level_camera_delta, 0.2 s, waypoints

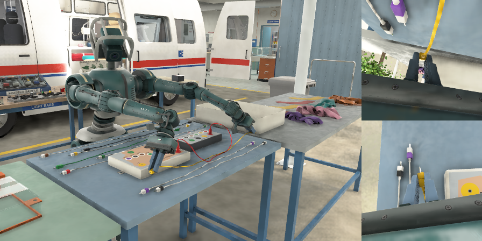R -91 467 1089, -29 78 -56, -85 6 52, 12. L 395 468 1625, 63 65 42, -60 6 80, 12. Base. Camera 523, 1 25 97, 100 -2 0

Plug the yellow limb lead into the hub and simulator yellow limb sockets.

R498465502505509488488 L486466492486490504494 B500500500
